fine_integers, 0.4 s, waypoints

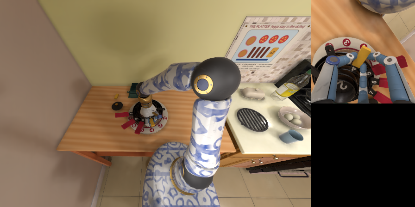R 338 184 111, -16 -10 -98, -28 96 -5, 25, tips 0 -24 147, 17 9 146, -16 10 146. Base. Head 0 52. Camera 15 151 707, 62 0 -78, 0 -100 0
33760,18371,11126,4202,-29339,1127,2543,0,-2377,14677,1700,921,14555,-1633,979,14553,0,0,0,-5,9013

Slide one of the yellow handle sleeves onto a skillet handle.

34053,18389,11107,4232,-29378,1120,2570,0,-2490,14685,1831,931,14572,-1717,994,14561,13,22,0,-9,9014
